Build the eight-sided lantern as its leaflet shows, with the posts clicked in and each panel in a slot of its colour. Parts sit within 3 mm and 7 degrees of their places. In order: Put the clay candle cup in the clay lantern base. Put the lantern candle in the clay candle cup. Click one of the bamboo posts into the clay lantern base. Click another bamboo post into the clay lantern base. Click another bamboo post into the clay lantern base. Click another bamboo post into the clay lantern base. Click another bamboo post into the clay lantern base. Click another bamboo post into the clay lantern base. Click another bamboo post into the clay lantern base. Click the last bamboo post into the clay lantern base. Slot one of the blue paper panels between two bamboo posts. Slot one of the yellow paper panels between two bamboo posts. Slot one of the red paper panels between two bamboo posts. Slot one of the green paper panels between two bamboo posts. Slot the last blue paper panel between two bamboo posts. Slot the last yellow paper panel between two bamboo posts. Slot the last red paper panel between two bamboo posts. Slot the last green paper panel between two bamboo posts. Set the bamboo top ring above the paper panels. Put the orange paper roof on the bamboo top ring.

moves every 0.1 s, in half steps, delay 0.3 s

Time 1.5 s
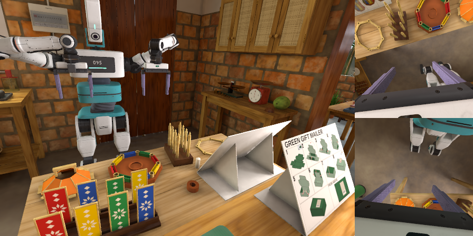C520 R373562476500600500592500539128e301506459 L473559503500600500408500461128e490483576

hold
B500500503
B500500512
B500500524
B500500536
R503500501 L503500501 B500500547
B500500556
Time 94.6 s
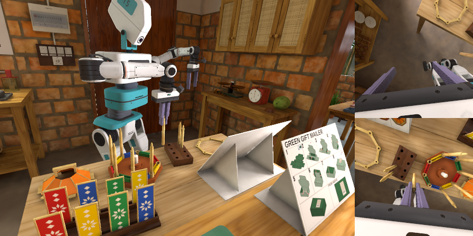C520 R479585455494599509423501436013e421519412 L532562591500600500456500410128e492501654

R417516492501498502500
R439518495
R465520497
R484520497
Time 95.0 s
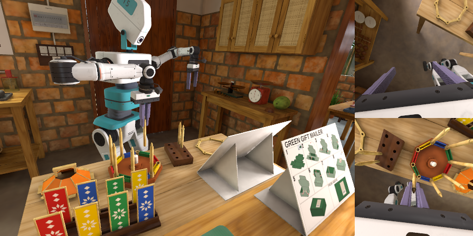C520 R460588453493599509424501435013e400522408 L532562591500600500456500410128e492501654

R493512498
hold
hold
hold
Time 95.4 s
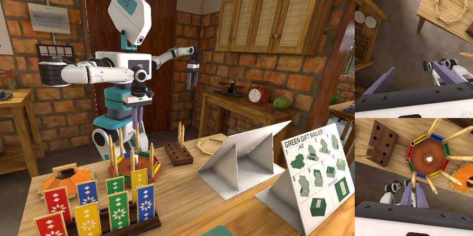C520 R455591452493599509424500435013e396523408 L532562591500600500456500410128e492501654

hold
R501502502
R499506503
R499510503
R500510500
R500510500
R500510500
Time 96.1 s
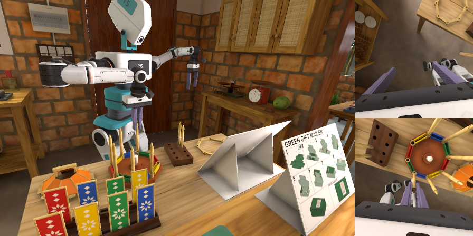C520 R455592453492599509424500435013e396524408 L532562591500600500456500410128e492501654

R500512500
R500512500
R500510500
R500508500
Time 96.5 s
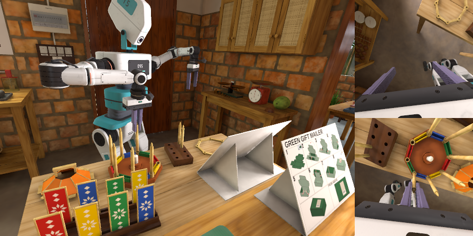C520 R455595453493599509424500435013e396525408 L532562591500600500456500410128e492501654

R500510500
R500510500e503498501
R500510500e503496501
R500510500
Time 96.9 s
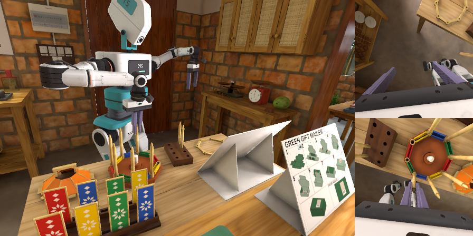C520 R455597453492599509424500435013e396525408 L532562591500600500456500410128e492501654

R500510500
R500510500
R500514500
R500518500
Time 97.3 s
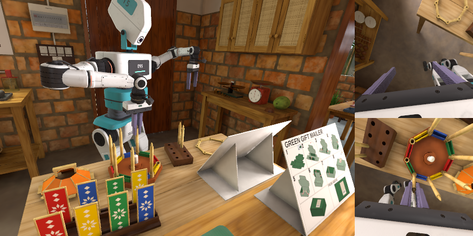C520 R455599453492599509424500435013e396525408 L532562591500600500456500410128e492501654

R500522500
R500500500
hold
R500500500
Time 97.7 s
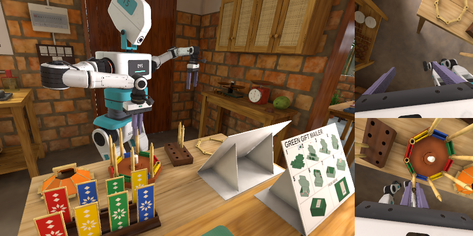C520 R455599453492599509424500435013e396525408 L532562591500600500456500410128e492501654

hold
hold
hold
R500496500
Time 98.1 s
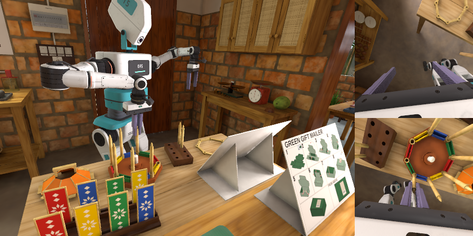C520 R455600452493599509424500435013e396525408 L532562591500600500456500410128e492501654

R499494503
hold
hold
R500500500500500500500
hold
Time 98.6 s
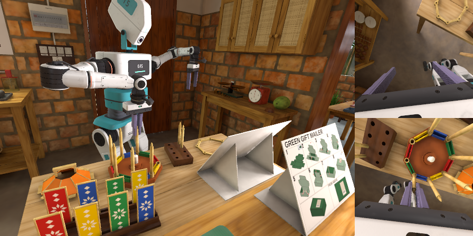C520 R455600453493599509424500435013e396525408 L532562590500600500456500410128e492501654

hold
hold
R498500501500500500522
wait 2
R500500500
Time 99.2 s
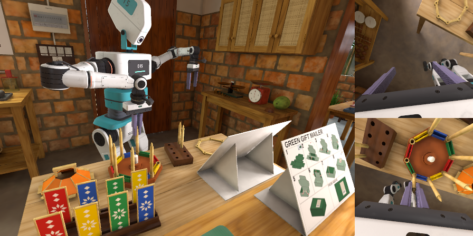C520 R455600453493599509424500435013e396525408 L532562591500600500456500410128e492501654

hold
hold
R500474500
R500448500
R500432500
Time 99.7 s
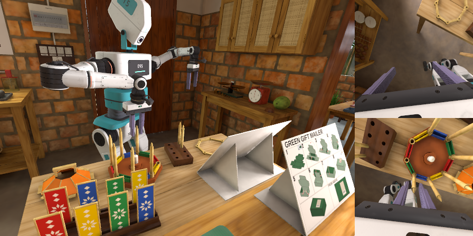C520 R455599453493599509424500435035e396525408 L532562591500600500456500410128e492501654

R505426503501498502500
R521444506500496500500
R542470511497496499500
R567490518497494499500
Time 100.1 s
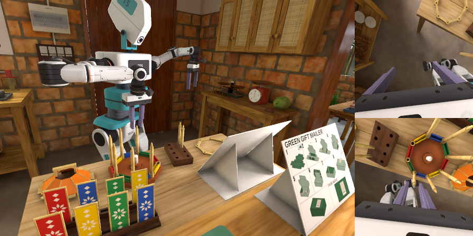C520 R456584453493599509425500434035e396521408 L532562591500600500456500410128e492501654

R590502523497490497500e596484514
R600508528497490497500
R604508528496490495500
R606508528496490493500
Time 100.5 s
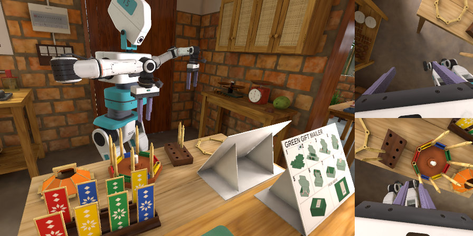C520 R470582457494600507428500431035e412518409 L532562591500600500456500410128e492501654

R606508528496488493500
R604508528496488493500
R599508526496490493500
R583508521496492495500
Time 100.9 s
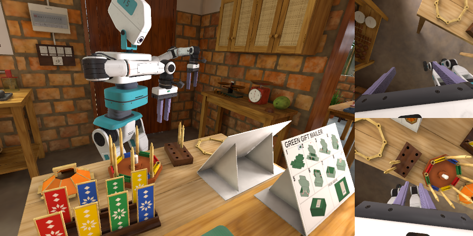C520 R493583463496600503434500425035e434517418 L532562591500600500456500410128e492501654

R565506516496494495500
R542504511
R523502505499498496500
R511500501
